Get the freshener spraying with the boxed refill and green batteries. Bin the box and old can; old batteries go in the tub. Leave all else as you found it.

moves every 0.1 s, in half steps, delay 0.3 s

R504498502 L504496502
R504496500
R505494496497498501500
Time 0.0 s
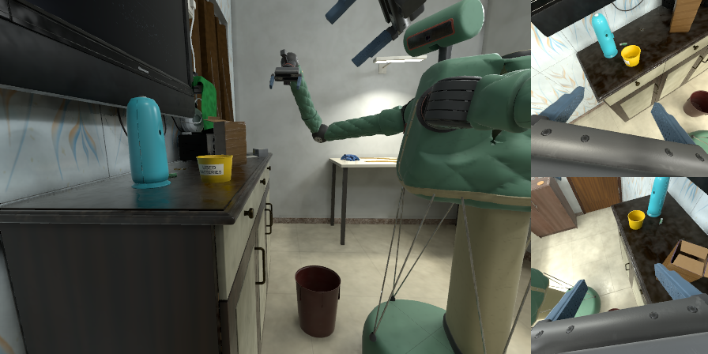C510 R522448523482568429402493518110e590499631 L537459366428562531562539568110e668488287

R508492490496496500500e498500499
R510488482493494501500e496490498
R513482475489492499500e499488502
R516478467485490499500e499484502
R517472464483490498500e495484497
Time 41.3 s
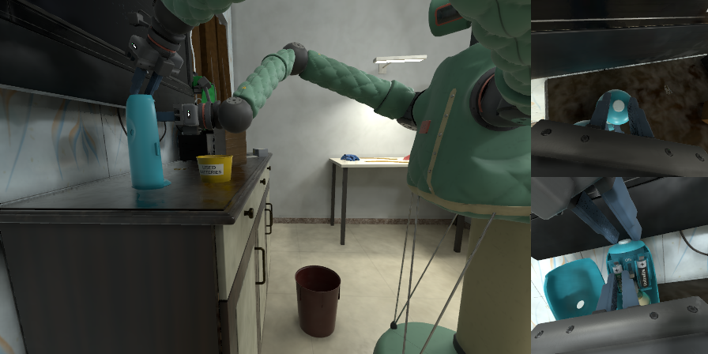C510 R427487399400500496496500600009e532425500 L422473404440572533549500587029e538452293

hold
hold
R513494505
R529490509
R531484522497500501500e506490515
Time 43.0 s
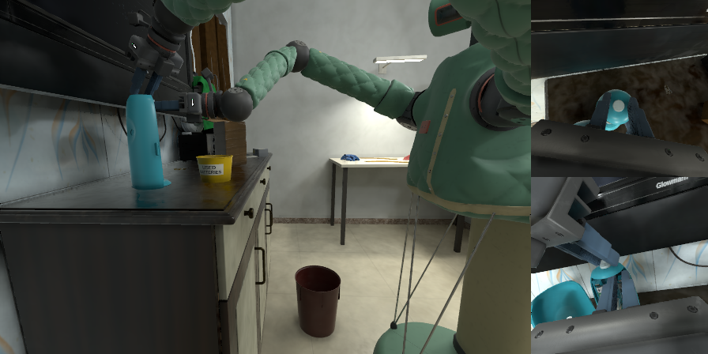C510 R427479408400500496496501600009e536420510 L422473404440572533549500587029e538452293

hold
hold
hold
R504500502
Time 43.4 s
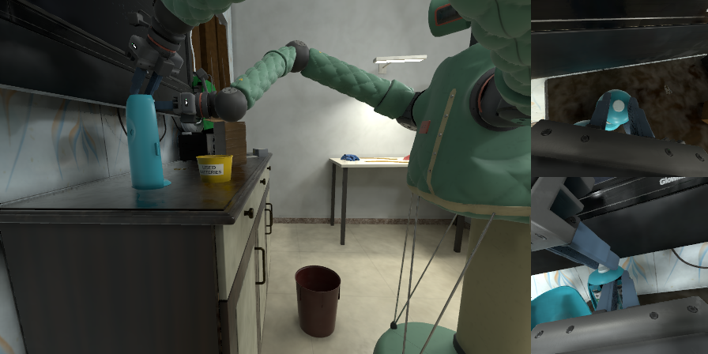C510 R423479408400500496496501600009e535420508 L422473404440572533549500587029e538452293

R504504502
R501508503
R501512503
hold
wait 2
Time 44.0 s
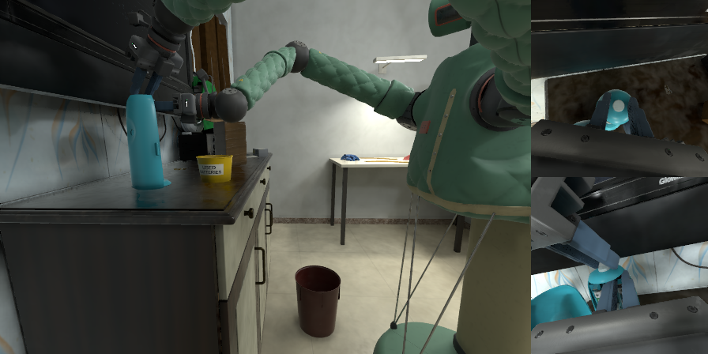C510 R424480408400499496496501600009e535421508 L422473404440572533549500587029e538452293

R505512503
R508510502
R511510501
R512510502
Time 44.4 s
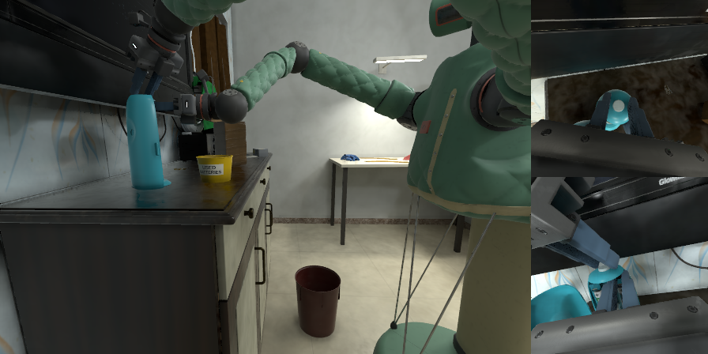C510 R424480408400498496496501600009e535422508 L422473404440572533549500587029e538453293

R512512502
R511512501
hold
hold
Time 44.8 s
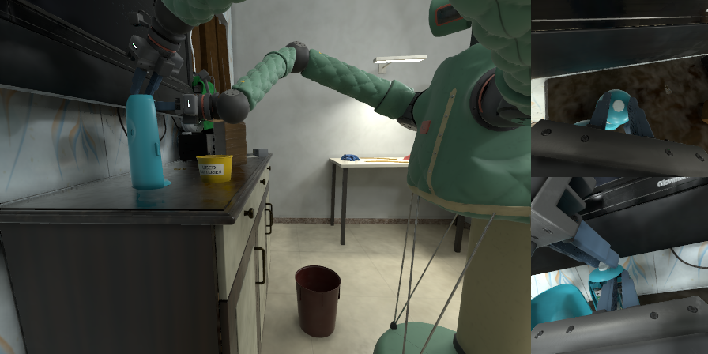C510 R425480408400498496496501600009e535421508 L422473404440572533549500587029e538453293

hold
R502498501502500496510
R502498501502500492500
R504500500
L499528502
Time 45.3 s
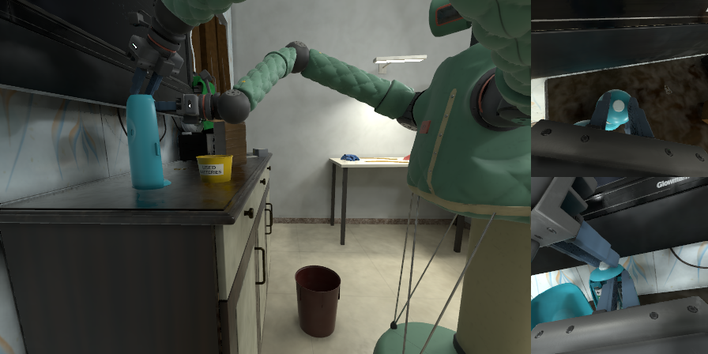C510 R425480408400497496496501600009e535421508 L422473404440572533549500587029e538453293

R503504504
R501510503
R501514503
R502510501
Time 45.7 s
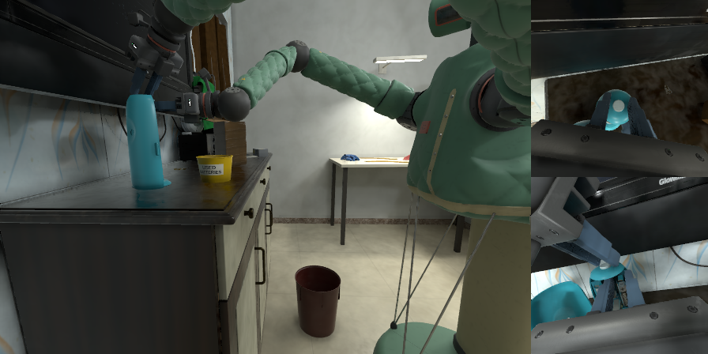C510 R426480408400501496496500600019e536420509 L422473404440572533549500587029e538452293

R502504501
hold
R503498504500502500481
hold
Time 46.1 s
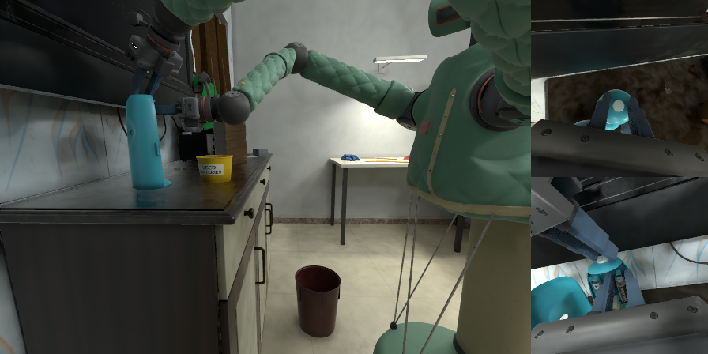C510 R425483408400501496496500600019e535422509 L422473404440573533549500587029e538452293

R502498501
hold
hold
hold
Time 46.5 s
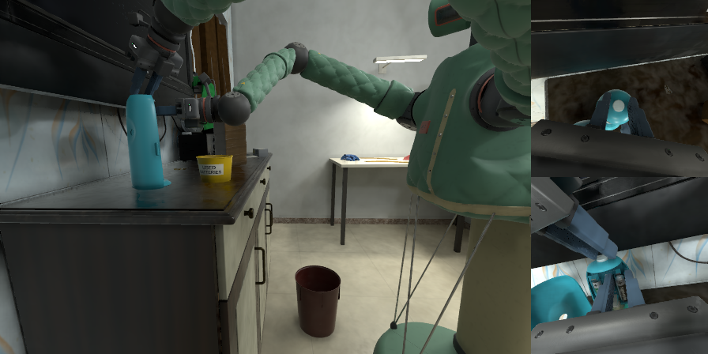C510 R426483408400501497497500600019e535422508 L422473404440573533549500587029e538452293

hold
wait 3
R510498503500498500500
R520498504
R528498504499498502500
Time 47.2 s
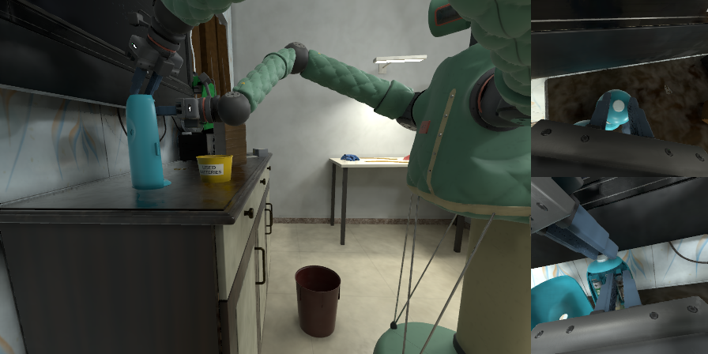C510 R425483408400501497497500600012e535422508 L422473404440573533549500587029e538452293

R530496503
R539498503e503496499
R552500506501500498500e505490503
R566506509503496490500e512484520
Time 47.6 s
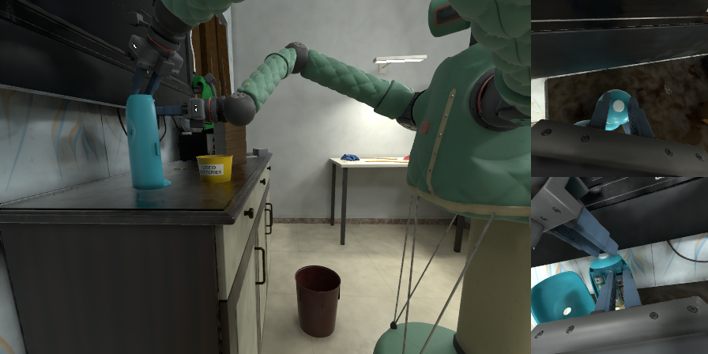C510 R430483408400500495495500600012e535421510 L422473404440573533549500587029e538452293

R571512512507490479500e520474534
R554520514511482467500e524470543
R535528515512476457500e528468545
R528532515513476452500
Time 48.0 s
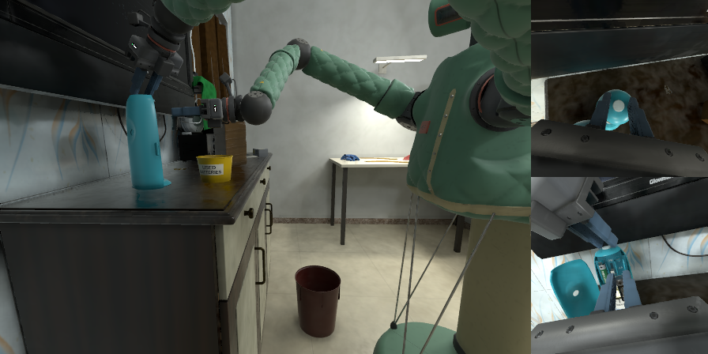C510 R442484410400506493493498600012e538417513 L422473404440573533549500587029e538452293

R528530515515476451500
R530528516515474451500e534458512 L499530502
R532528517514474453500e525472513
R530524516512478457500e512492516
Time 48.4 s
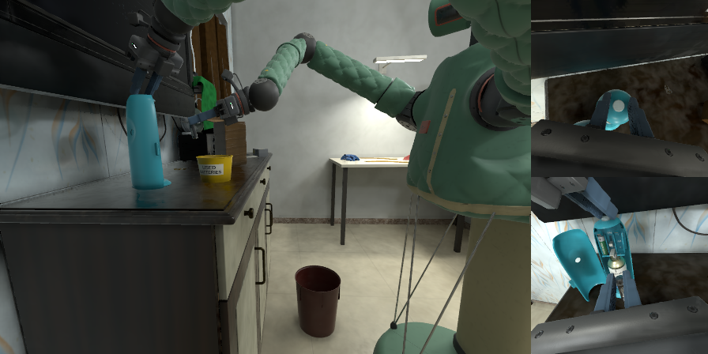C510 R450491412410537479475494597012e545408523 L422473404440573533549500587029e538452293

R525520516510480460500e498510520
R525518513509482466500e487530527
R519514511507486474500e481538526
R514510508505490482500
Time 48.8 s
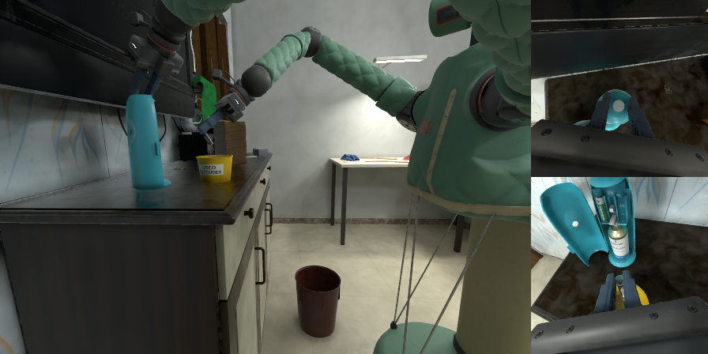C510 R456497416432567470456496590012e552400527 L422473404440572533549500587029e538453293

hold
hold
R504512502
R504530502
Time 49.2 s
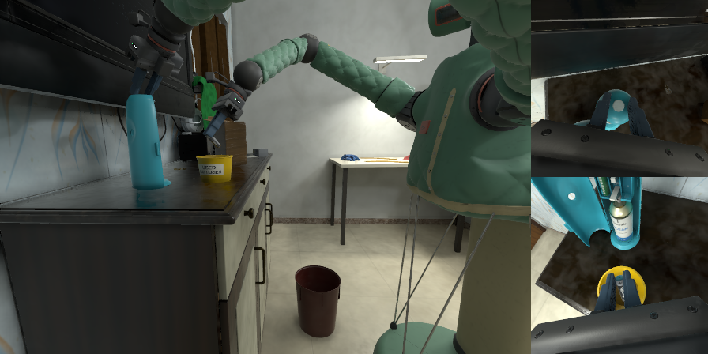C510 R460499417448579468448500585012e551405533 L422473404440572533549500587029e538452293

R501548503500502500500e477524483
R499554502e475530484
R502554501e469550499
R504548502e465564513
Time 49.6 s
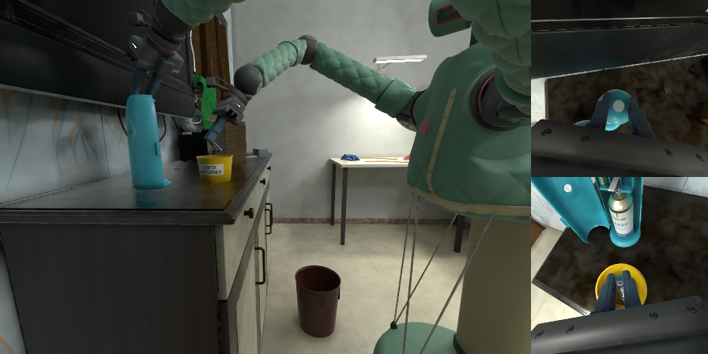C510 R460504417448579468448500585012e550406533 L422473404440572533549500587029e538452293

R503540504e470554509
R501530503500500500510e478538499
R502514501
hold
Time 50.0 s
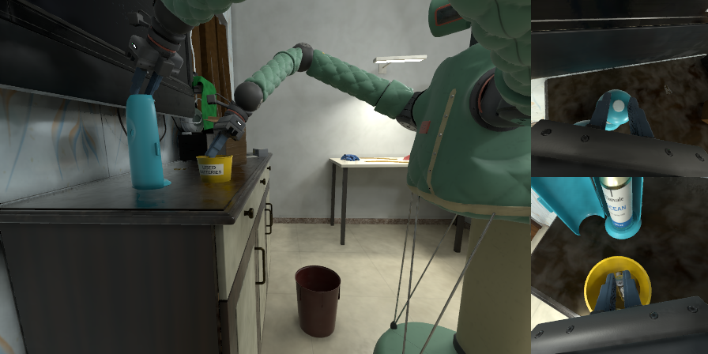C510 R460516417447579468448500586012e545414533 L422473404440572533549500587029e538453293

hold
hold
hold
hold
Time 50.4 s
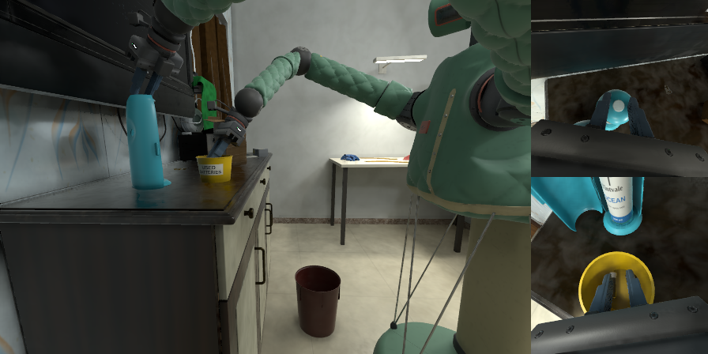C510 R460519417447579469448500586022e543418533 L422473404440572533549500587029e538452293

hold
R501482503
R503462504
R505440503
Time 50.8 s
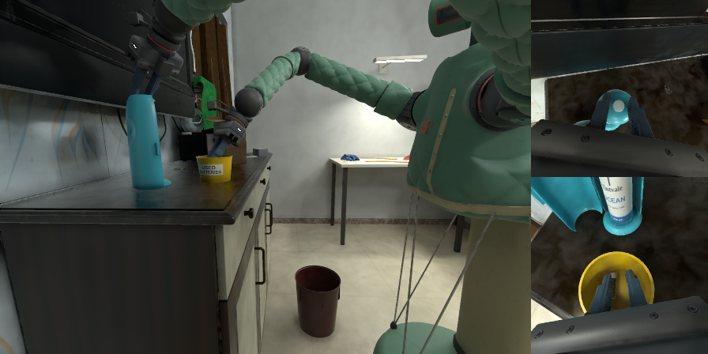C510 R460519417447579469448500586022e543418533 L422473404440572533549500587029e538452293

R505422503e519472503
R504412502499500502500e520470504
R504404505499500502537e522474510
R505406516496504498500e522480519
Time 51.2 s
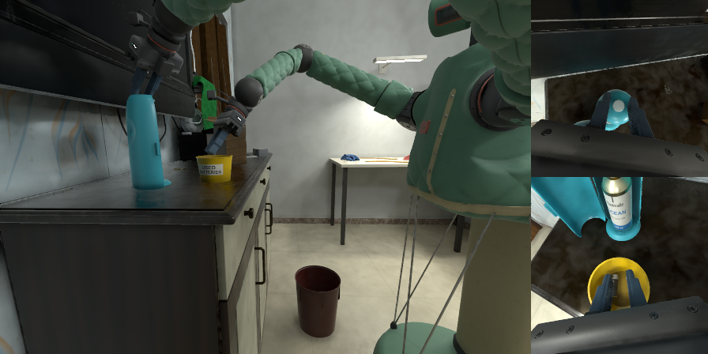C510 R460509418447579469448500586022e546414535 L422473404440572533549500587029e538452293

R503410531494508494500e522486530
R501426560490518490500e526496548
R502440583483526486500e531506565
R502454597480530482500e531514572
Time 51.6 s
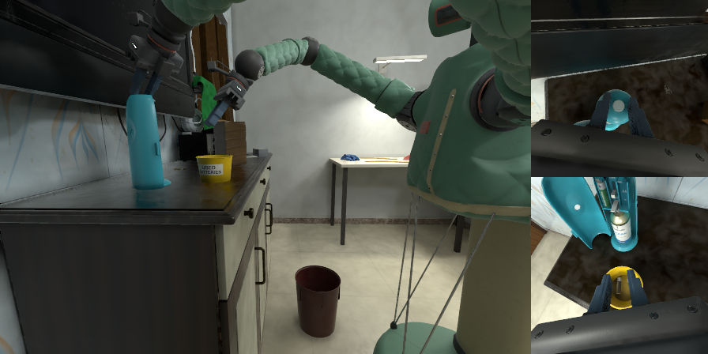C510 R461489420447579468450502587037e552406538 L422473404440572533549500587029e538453293

R501458603478534481500e533518573
R502466604478534481500e532520570
R502472604480534482500e532522566
R500472605481536480500e534522562
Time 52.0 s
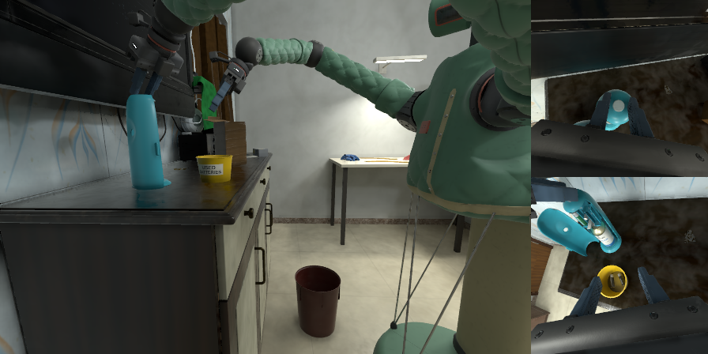C510 R461477438450581468470518594059e561405552 L422473404440572533549500587029e538453293

R501476606479536480500e535522558
R501480606479536480500e535522556
R501484606481536480500e533524552
R500488607481536480500e530526549
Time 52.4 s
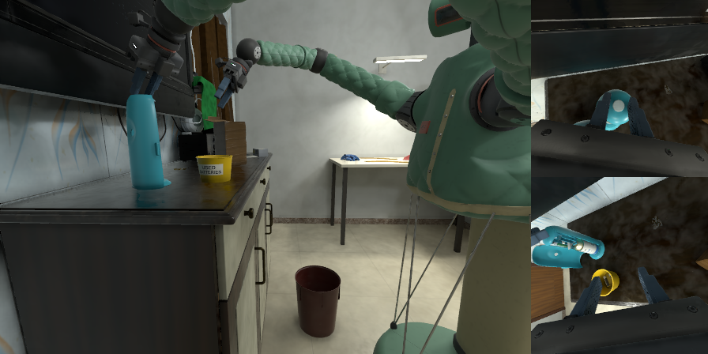C510 R461471461453582468499536593059e571408568 L422473404440572533549500587029e538453292

R501492610481536480500e531526547
R500496607483536481500e530524541
R501498603483536481500e526524535
R501502594485534482500e520524529
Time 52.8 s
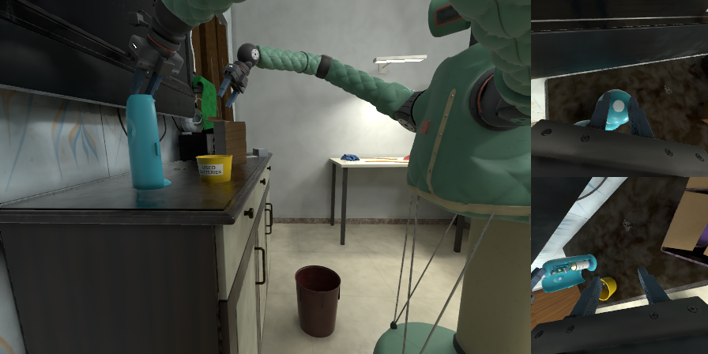C510 R461468485457584468531547582059e581412582 L422473404440573533549500587029e538453293

R501504581488530484500e514522524
R501502560491522488500e503528520
R501500544493516492500e496538520
R501502523
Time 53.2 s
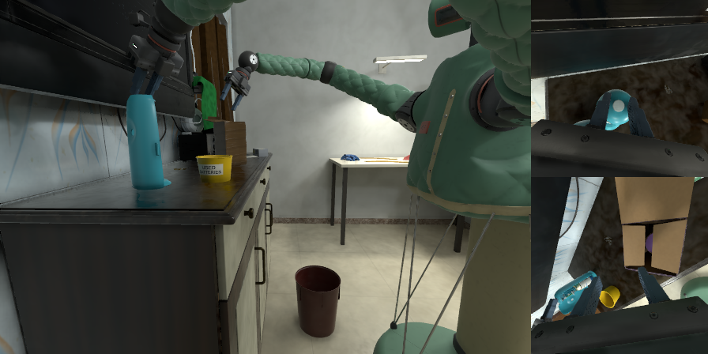C510 R461468505460586468555551566059e590416591 L422473404440573533549500587029e538453292

hold
R500496496500500500500
hold
R500500496
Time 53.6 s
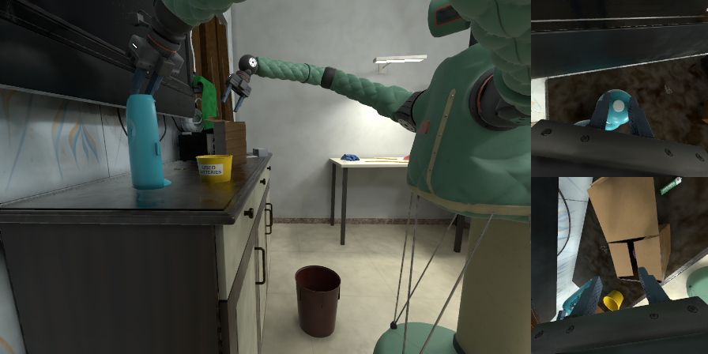C510 R461469516461586468566550556059e592422596 L422473404440573533549501587029e538453292

R495512493
R487524486
R481534480501500498500
R479536480
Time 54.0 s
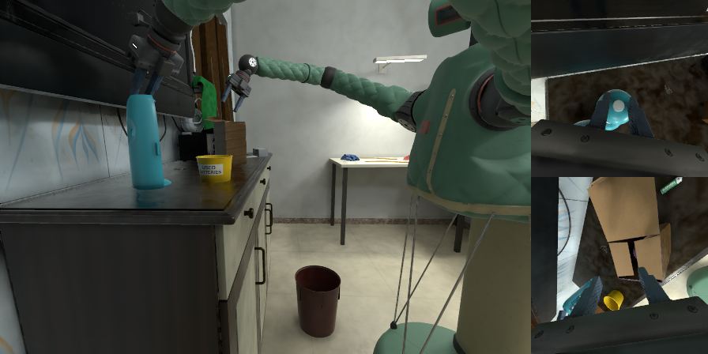C510 R461469515461586468566550556059e592422596 L422473404440573533549500587029e538453293

R483532481e468506480
R488526484e473504483
R491520488e474508486
R491522491e474510488
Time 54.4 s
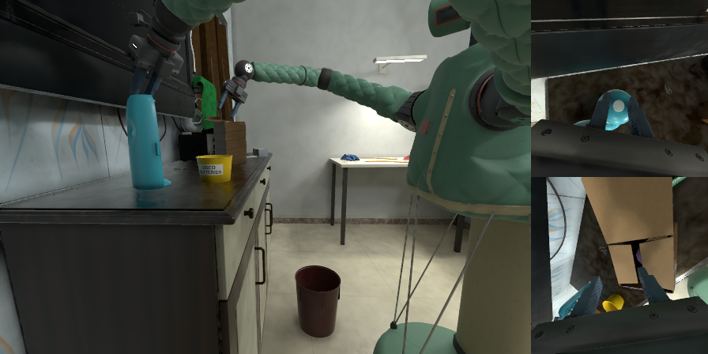C510 R457477511462587468566550556059e587424594 L422473404440573533549500587029e538453293

R491524491e474512488
R490526490e473514487
R490518490e475510487
R490504490e482504488
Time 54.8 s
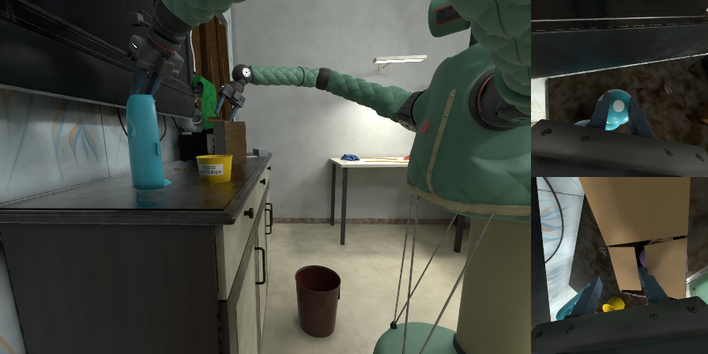C510 R454481509462587468566550556059e584424592 L422473404440573533548501587029e538453293

R490490490e484500487
R488478489e484496484 L499532502
R479468480e475492475
R472466469e462492465 L500530500
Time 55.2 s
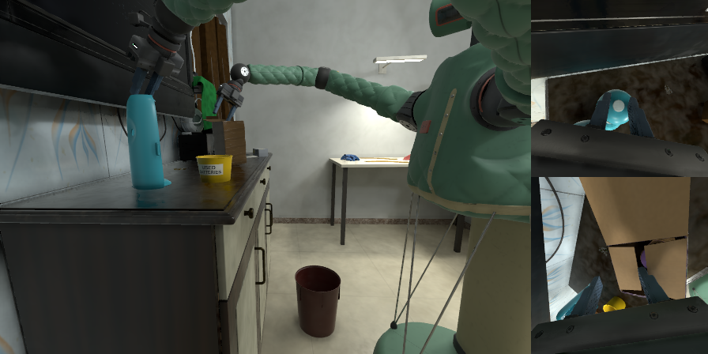C510 R453480508463587468566549556059e582424590 L422473404440573533548500587029e538453293

R462476461e452496458 L498528499
R459490462e450500454
R464502466e452504458
R472506476 L499528502
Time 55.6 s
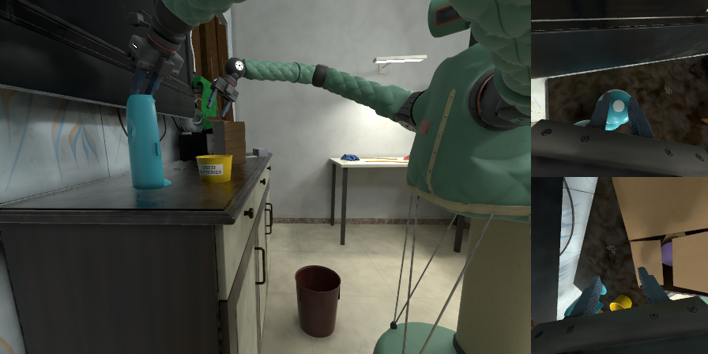C510 R447475503462587468566550556059e578422586 L422473404440573533548500587029e538453292

R486502488
R497498496
hold
hold
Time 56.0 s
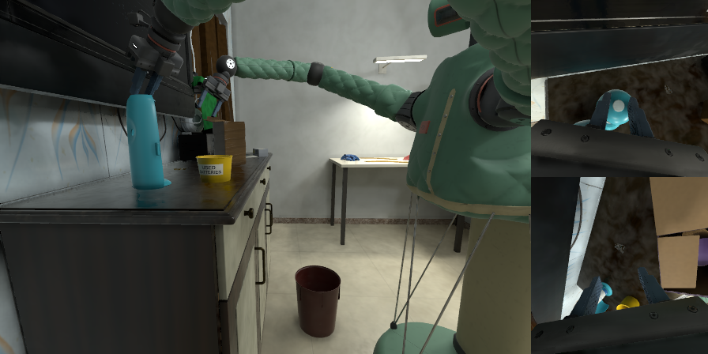C510 R439476496462587468566549556059e570421578 L422473404440573533548500587029e538452293

hold
hold
R501498498
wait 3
R505482503502500496500
R511464508506500494500
R523450520513500484500e492474473
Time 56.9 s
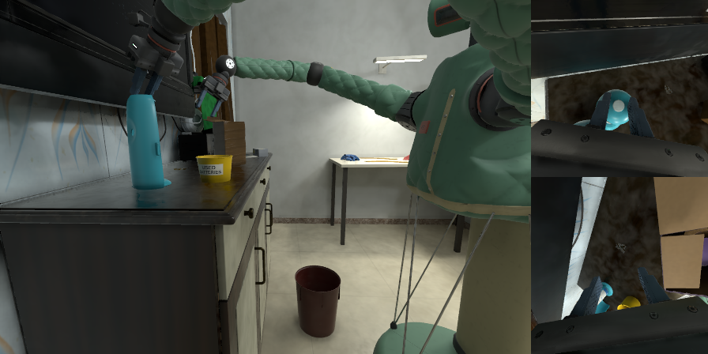C510 R439475496462587468566550556059e570421578 L422473404440573533548500587029e538452293

R537450532521500475500e492462464
R556470544531500464500e491462458
R571494557537500457500e487466457
R576508562539500453500e478488465
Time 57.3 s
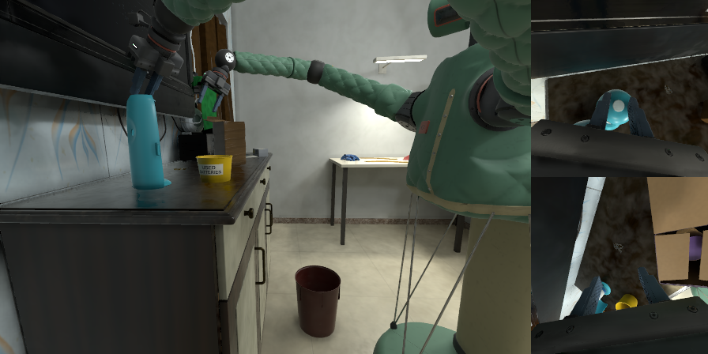C510 R442469499467590472569543558059e571417576 L422473404440573533548500587029e538452292

R575514564540500451500e470506472
R554536548535500457500
R536558529530500466500
R521562516521500478500
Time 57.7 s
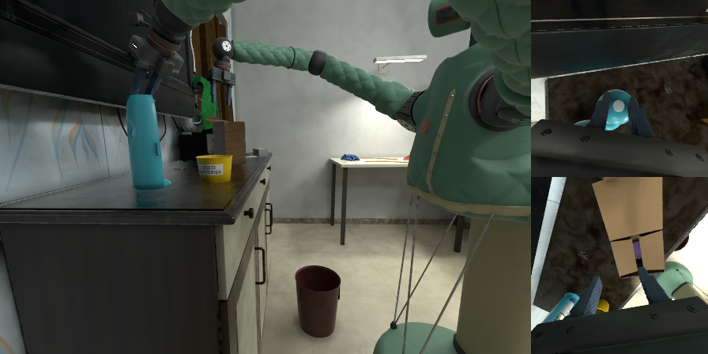C510 R454466508492599493576511564059e571410570 L422473404440573533548500587029e538453293

R513552509511500488500e469518478
R512546507504500493500e479516488
R512540507
R514534512
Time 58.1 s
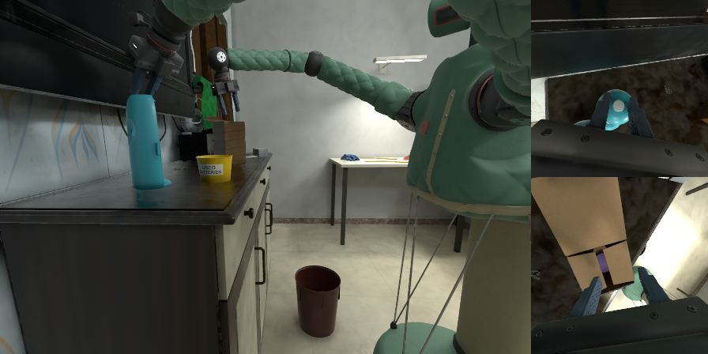C510 R464477517521596518573473562059e565412566 L422473404440573533548500587029e538452293

R520538518
R525534521 L499530502
R526528523
R522516519
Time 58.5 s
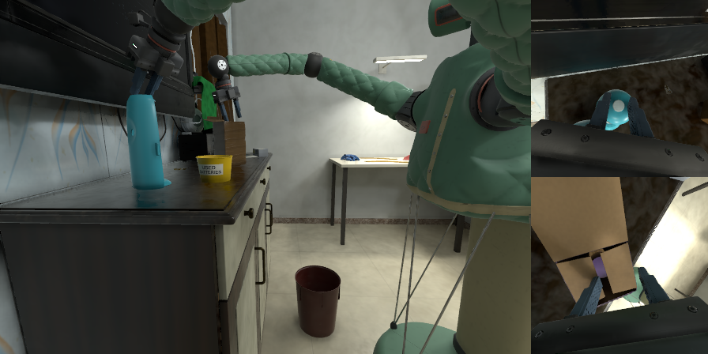C510 R465482518521596518573472562060e565413567 L422473404440573533548500587029e538452293

R518504517e490502490
R522490519e496494491
R527480522
R536476531
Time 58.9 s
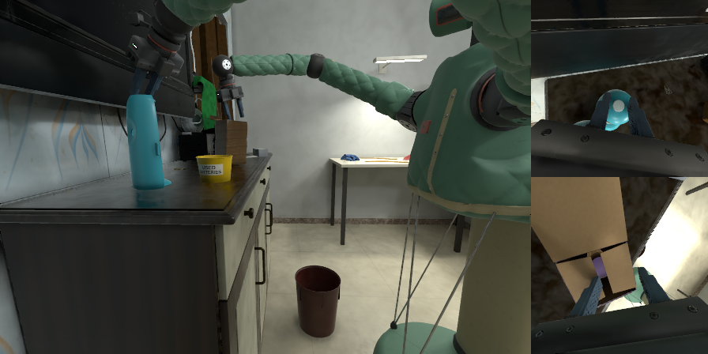C510 R468481521520597517574474562060e568414571 L422473404439572533549500587029e538453293

R545474538 L499528502
R550486541e531498531
R544494536
R526476519498500504500
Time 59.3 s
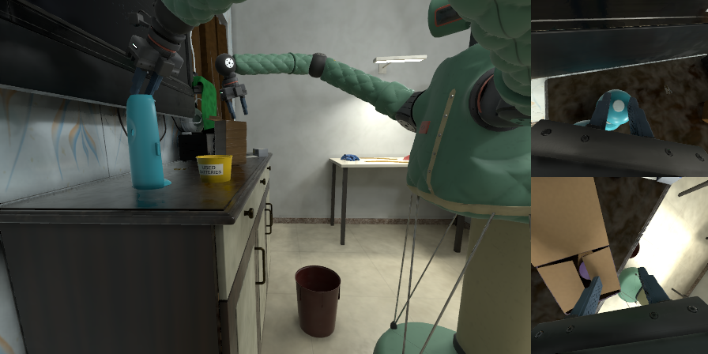C510 R472479524523596519573470562059e573412574 L422473404440572533549500587029e538453293

R503450499495506509475
R489450478496526511500e493486483
R483466464498548512500e487480470 L498530499
R479484452499570515500e480482466
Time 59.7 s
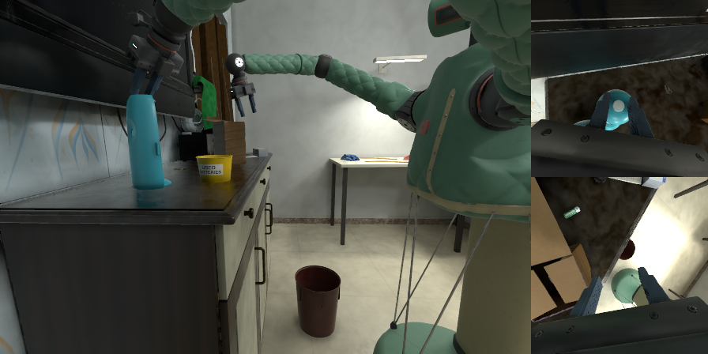C510 R482474533522596519573471562059e582411581 L422473404440573533549500587029e538452292

R477498446500586516500e478482465
R476506444500592516500e477480462
R477508446500592516500 L499530502
R476506448503590515500e471514486
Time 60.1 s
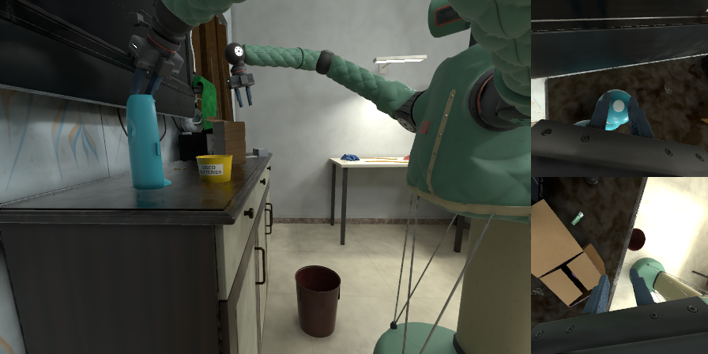C510 R478467526517598510592480534034e582406578 L422473404440573533549500587029e538453293

R479506452501584514500e461550508
R481506460499572513500e465548510
R486504472500558509500e476518494
R490500476501544507500e478512490
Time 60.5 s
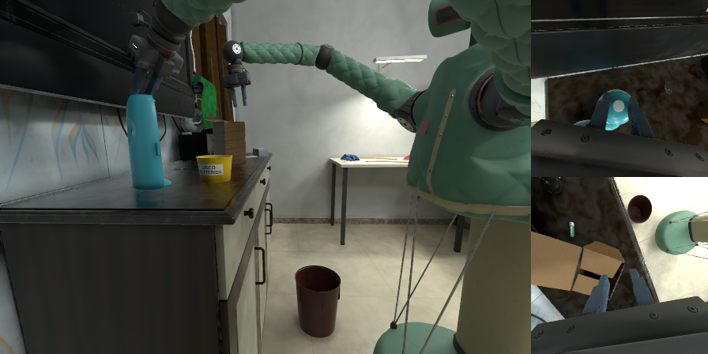C510 R474468516510599502596491474034e580403573 L422473404440573533548500587029e538453293

R493500483502530505500e479522497
R498500492501516503500e482522499
hold
hold
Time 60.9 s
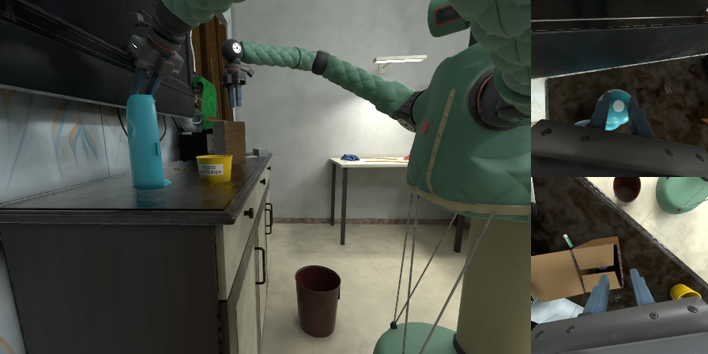C510 R469470507502600500572498430034e576409574 L422473404440573533548500587029e538452292

hold
R497498501500488504525
R495500504500474509500
R491500509500460516500e499518513
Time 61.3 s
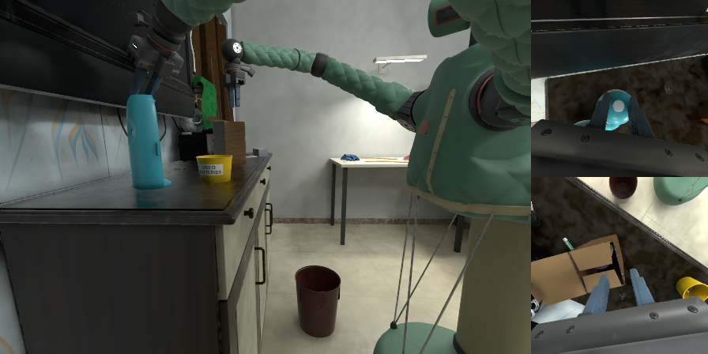C510 R469470506500600500564500423034e575411575 L422473404440573533548500587029e538453293

R487502511500448521500e505522521
R485500515501438523500e507530529
R483500514503430527500e508540536
R482502513503426529500e510548540
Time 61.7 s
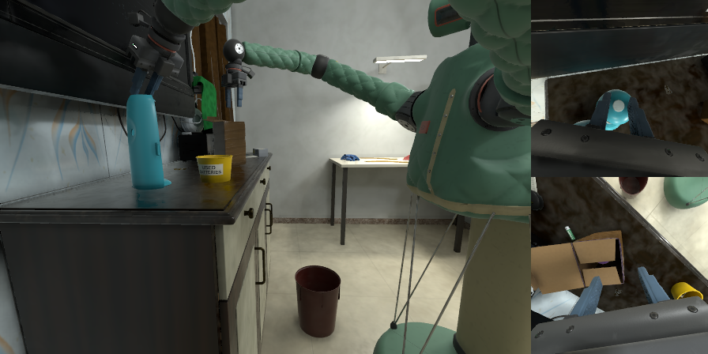C510 R467470507493600500577505436059e576413578 L422473404440573533548500587029e538453293

R483502511501426528500e510550540
R484500512502424530500e510554540
R485498510502424530500e509556537
R486500508502430526500e504554530
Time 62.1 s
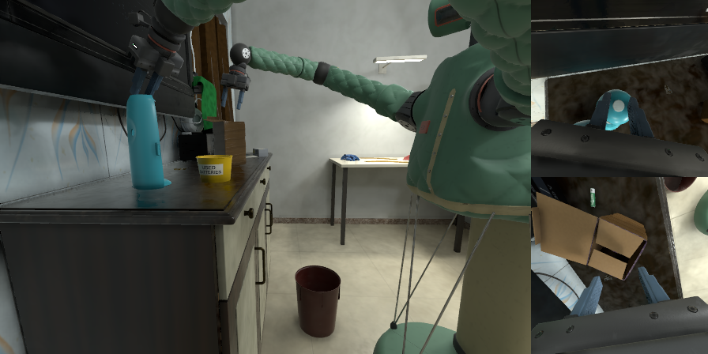C510 R463471509476597493596523483059e580420587 L422473404440573533549500587029e538453293

R487500507501438523500e499548522
R486510501501452519500
R485520494501466514500
R486528488501482507500
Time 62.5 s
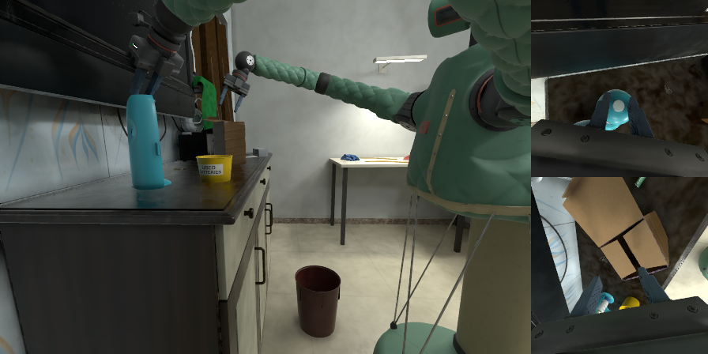C510 R460471512464590476583543536059e584431596 L422473405440573533549500587029e538453292

R486532483
R488528484
R491524488
R492520489e480504487
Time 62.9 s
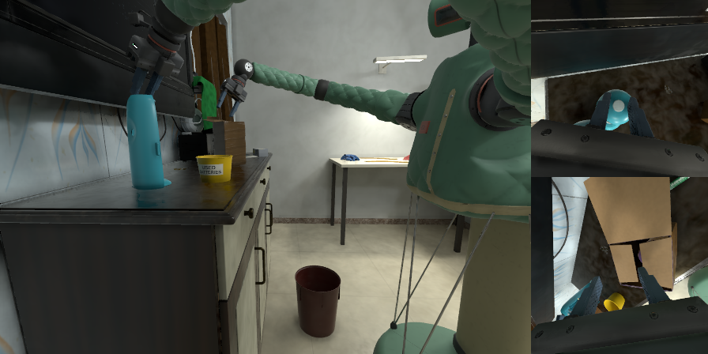C510 R456475512462586467565550557059e583438598 L422473405440573533548500587029e538453292

R492522489e480502487
R491520488
R491520491499500502500
R494508494494500506500
